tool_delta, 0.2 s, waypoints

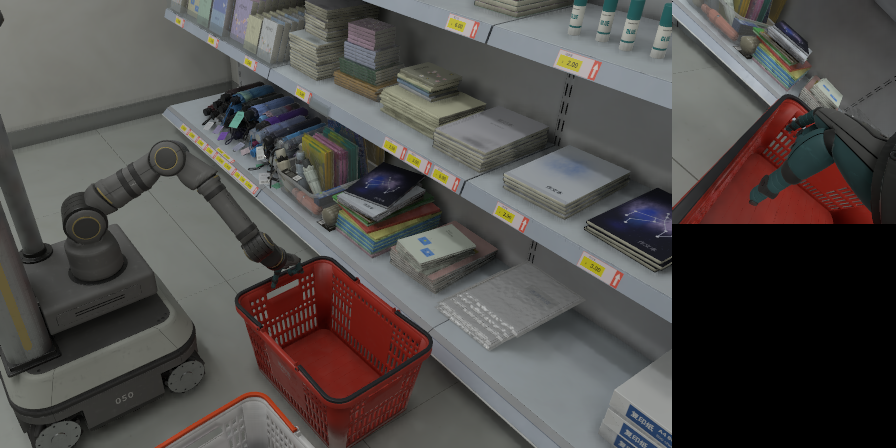R -138 1108 1365, -8 99 12, 78 -2 63, 61, tips 13 -11 103, 13 89 104, 5 36 63. Base. Camera 1378, 0 56 83, 100 0 0

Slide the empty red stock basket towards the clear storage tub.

R507499532500500500499t501500500i500500500m500500500 B500500500
